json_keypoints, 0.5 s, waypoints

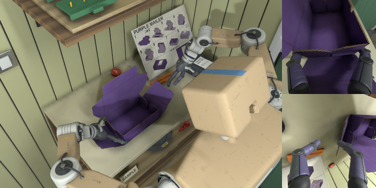R 473 -297 99, 13 46 -88, -5 89 46, 45, tips 0 -31 146, 0 30 146. L 483 76 33, -2 -78 -63, -100 4 -2, 126, tips 0 85 140, 0 -77 143. Base. Camera -123 451 1053, 50 -45 -74, -67 -75 0
{"right": {"points": [457.9, -351.9, 204.3, 475.1, -325.8, 84.0, 471.7, -267.8, 113.8], "thumb": [0.0, -31.5, 146.0], "index": [0.0, 30.3, 146.2]}, "left": {"points": [485.6, 169.2, 108.4, 410.4, 78.6, 31.8, 556.4, 73.4, 34.0], "thumb": [0.0, 85.0, 139.7], "index": [0.0, -77.4, 143.5]}, "base": [0.0, 0.0, 0.000]}

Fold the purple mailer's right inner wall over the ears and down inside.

{"right": {"points": [458.0, -329.9, 180.5, 474.7, -302.2, 60.4, 471.5, -244.4, 91.2], "thumb": [0.0, -31.8, 146.3], "index": [0.0, 30.6, 146.3]}, "left": {"points": [485.4, 169.0, 106.2, 408.8, 78.6, 30.6, 554.8, 73.1, 30.6], "thumb": [0.0, 63.3, 148.0], "index": [0.0, -50.4, 151.5]}, "base": [-0.1, -0.1, 0.000]}
